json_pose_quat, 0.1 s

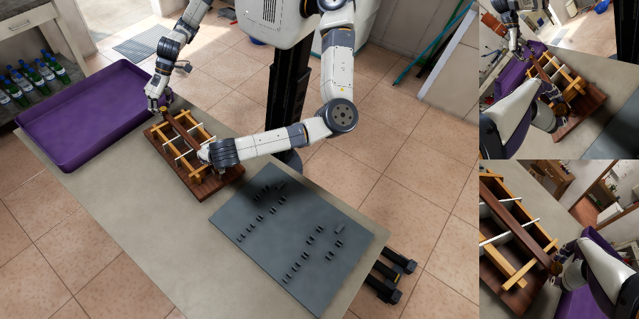R 474 -192 108, 0 -1 -100, 99 11 0, 32, tips 16 23 125, 24 69 125, 7 70 126, -10 42 59, -22 41 54. L 534 158 109, 0 0 -100, 37 93 0, 30, tips 14 -24 124, 23 -69 125, 6 -69 125, -10 -42 56, -22 -42 51. Base. Camera 907 588 905, -44 -40 -80, -66 75 -1
{"right": {"position": [0.474, -0.192, 0.108], "rotation": [0.001, 0.667, 0.745, -0.004], "gripper": 0.032, "thumb": [0.016, 0.023, 0.125], "index": [0.024, 0.069, 0.125], "middle": [0.007, 0.070, 0.126], "ring": [-0.010, 0.042, 0.059], "little": [-0.022, 0.041, 0.054]}, "left": {"position": [0.534, 0.158, 0.109], "rotation": [0.001, 0.187, 0.982, 0.002], "gripper": 0.030, "thumb": [0.014, -0.024, 0.124], "index": [0.023, -0.069, 0.125], "middle": [0.006, -0.069, 0.125], "ring": [-0.010, -0.042, 0.056], "little": [-0.022, -0.042, 0.051]}, "base": [0.000, 0.000, 0.000]}

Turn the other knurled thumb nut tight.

{"right": {"position": [0.473, -0.192, 0.109], "rotation": [-0.001, 0.459, 0.888, 0.001], "index": [0.024, 0.070, 0.125], "ring": [-0.010, 0.041, 0.064], "little": [-0.022, 0.041, 0.057]}, "left": {"position": [0.535, 0.159, 0.109], "rotation": [0.004, -0.065, 0.998, -0.001], "gripper": 0.031, "index": [0.023, -0.070, 0.125], "ring": [-0.010, -0.041, 0.059], "little": [-0.021, -0.040, 0.056]}}
